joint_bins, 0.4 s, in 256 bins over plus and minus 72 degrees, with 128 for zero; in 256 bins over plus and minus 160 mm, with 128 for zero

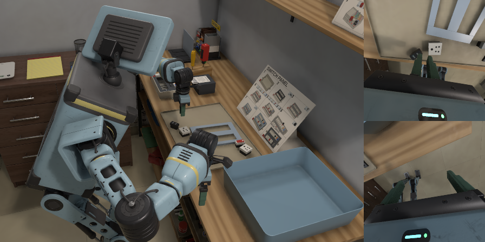R joints 132 72 -92 124 -80 97 -127, 401 -335 193, 0 0 -100, 0 -100 0, 110. L joints 101 55 -70 123 84 -99 71, 425 240 115, 1 -1 -100, 9 -100 1, 13. Torso joints 396. Base. Camera 210 -1068 1027, 13 80 -59, 99 -13 4

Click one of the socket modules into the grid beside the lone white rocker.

128 128 128 128 128 128 128 255 123 117 124 124 119 130 155 124 128 128 128 128
